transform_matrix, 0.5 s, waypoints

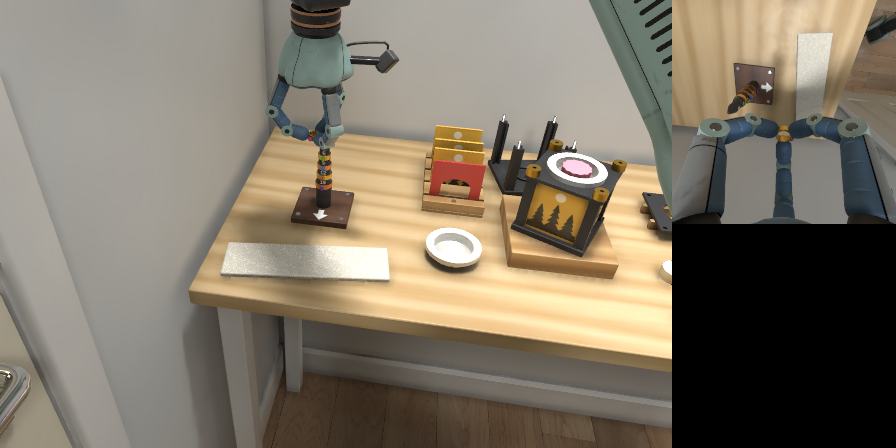R 557 -15 171, 1 0 -100, -43 90 -1, 15, tips 0 -16 132, 13 7 132, -14 7 132. Base. Camera -27 324 546, 66 -43 -61, -52 -85 3
matrix: -0.900 -0.435 0.006 0.557 -0.435 0.900 -0.003 -0.015 -0.004 -0.005 -1.000 0.171; gripper: 0.015; thumb: 0.000 -0.016 0.132; index: 0.013 0.007 0.132; middle: -0.014 0.007 0.132
base: 0.000 0.000 0.000

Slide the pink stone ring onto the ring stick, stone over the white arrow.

matrix: -0.661 -0.750 0.007 0.609 -0.750 0.661 -0.002 -0.063 -0.003 -0.006 -1.000 0.176; gripper: 0.012; thumb: 0.000 -0.015 0.132; index: 0.012 0.007 0.132; middle: -0.011 0.007 0.131
